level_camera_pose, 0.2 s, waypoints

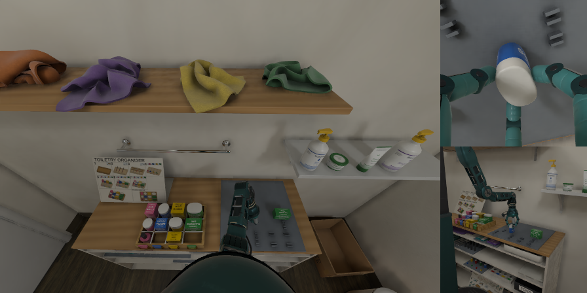R 148 858 336, -1 99 12, -63 -10 77, 43, tips 0 -29 152, 26 15 152, -26 15 152. Base. Head 8 44. Camera 924, 0 69 72, 100 0 0
R537715334499599512437490577043t500500500i500500500m500500500 B500500500 E500500

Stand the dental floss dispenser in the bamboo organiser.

R537715334499599512437490577025t500513495i483490493m515491493
